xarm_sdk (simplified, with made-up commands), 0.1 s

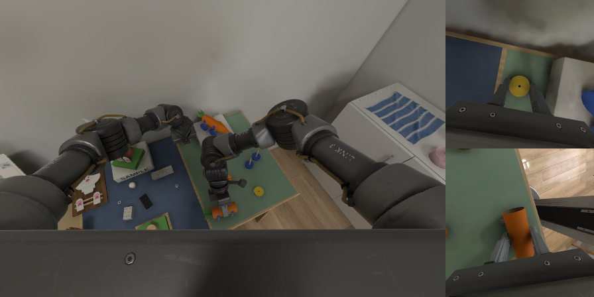R 285 -5 39, -41 -12 -90, -87 -25 43, 41. L 633 193 18, 32 14 -94, 40 -92 0, 41. Base. Head 0 58. Camera 119 0 770, 52 0 -85, 0 -100 0
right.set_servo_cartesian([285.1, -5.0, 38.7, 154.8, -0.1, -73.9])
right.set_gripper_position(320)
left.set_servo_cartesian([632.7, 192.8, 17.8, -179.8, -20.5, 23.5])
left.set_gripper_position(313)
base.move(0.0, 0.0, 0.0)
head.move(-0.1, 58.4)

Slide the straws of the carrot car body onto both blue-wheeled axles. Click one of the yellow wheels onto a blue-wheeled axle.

right.set_servo_cartesian([285.1, -4.8, 38.8, 155.0, -0.1, -74.0])
right.set_gripper_position(299)
left.set_servo_cartesian([632.6, 193.2, 18.0, -179.8, -20.6, 23.5])
left.set_gripper_position(247)
